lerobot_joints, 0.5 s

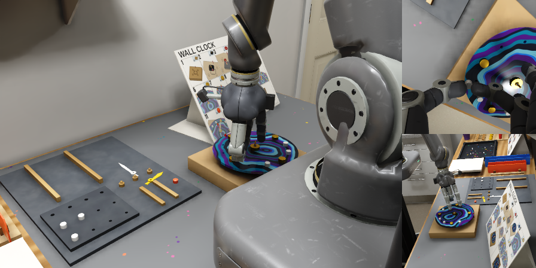R joints 16 23 -6 132 -4 26 25, 429 -157 107, 3 -4 -100, 57 -82 5, 5, tips 0 -16 158, 30 95 176, 0 13 160, -30 95 176. Torso joints 798. Base. Camera -107 379 529, 71 -55 -44, -62 -79 -1
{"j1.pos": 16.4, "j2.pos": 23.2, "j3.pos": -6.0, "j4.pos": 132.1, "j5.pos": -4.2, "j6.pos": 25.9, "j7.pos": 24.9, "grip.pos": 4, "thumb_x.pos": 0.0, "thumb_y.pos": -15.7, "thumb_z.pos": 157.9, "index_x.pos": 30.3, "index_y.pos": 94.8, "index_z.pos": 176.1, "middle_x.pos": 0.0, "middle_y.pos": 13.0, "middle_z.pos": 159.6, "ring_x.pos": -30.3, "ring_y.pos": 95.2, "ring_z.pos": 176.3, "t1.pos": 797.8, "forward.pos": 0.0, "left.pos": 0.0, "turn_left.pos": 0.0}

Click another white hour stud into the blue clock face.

{"j1.pos": 19.5, "j2.pos": 25.1, "j3.pos": -6.2, "j4.pos": 130.7, "j5.pos": -4.0, "j6.pos": 25.2, "j7.pos": 22.0, "grip.pos": 0, "thumb_x.pos": 0.0, "thumb_y.pos": -12.6, "thumb_z.pos": 156.0, "index_x.pos": 30.3, "index_y.pos": 94.7, "index_z.pos": 176.1, "middle_x.pos": 0.0, "middle_y.pos": 7.2, "middle_z.pos": 156.7, "ring_x.pos": -30.3, "ring_y.pos": 94.8, "ring_z.pos": 176.5, "t1.pos": 797.8, "forward.pos": 0.0, "left.pos": -0.1, "turn_left.pos": 0.0}
